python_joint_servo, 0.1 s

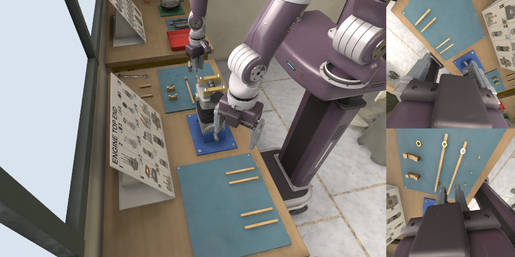R joints 16 39 32 101 3 8 44, 381 -278 133, -1 1 -100, -89 -47 0, 22. L joints 13 15 29 105 0 31 31, 398 268 283, 0 0 -100, 70 -72 0, 94. Torso joints 822. Base. Camera 587 657 787, -12 -65 -75, -98 21 -2
right.servo_j([0.276, 0.681, 0.560, 1.761, 0.046, 0.148, 0.766])
right.gripper.move(0.022)
left.servo_j([0.232, 0.258, 0.511, 1.833, 0.004, 0.534, 0.534])
left.gripper.move(0.094)
torso.move(0.822)
base.move(0.000, 0.000, 0.000)

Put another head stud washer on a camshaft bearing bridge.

right.servo_j([0.382, 0.779, 0.571, 1.689, 0.021, 0.099, 0.841])
left.servo_j([0.231, 0.259, 0.511, 1.833, 0.002, 0.534, 0.536])
